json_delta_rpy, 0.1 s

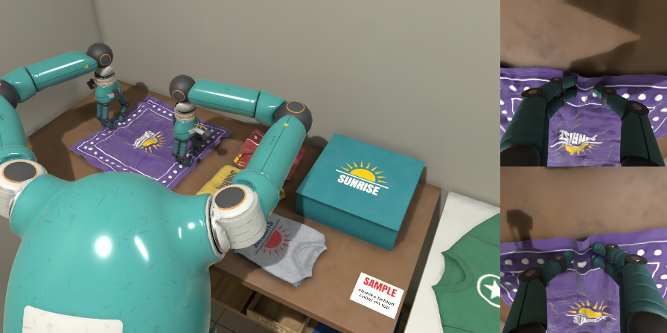R 469 -25 17, -1 0 -100, -91 41 1, 25, tips 0 -23 146, 12 20 146, -12 20 146. L 596 257 17, -2 0 -100, 91 -41 -2, 25, tips 0 23 146, 12 -19 147, -12 -18 146. Base. Camera -488 -357 897, 73 12 -68, 16 -99 0

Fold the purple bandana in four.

{"right": {"grip": 0.13, "thumb": {"thumb_x": 0.0, "thumb_y": 2.3, "thumb_z": -0.8}, "index": {"index_x": 0.0, "index_y": -1.2, "index_z": 0.0}, "middle": {"middle_x": 0.0, "middle_y": -1.2, "middle_z": 0.0}}, "left": {"grip": 0.12, "thumb": {"thumb_x": 0.0, "thumb_y": -2.8, "thumb_z": 0.1}, "index": {"index_x": 0.0, "index_y": 1.4, "index_z": 0.0}, "middle": {"middle_x": 0.0, "middle_y": 1.4, "middle_z": 0.0}}}
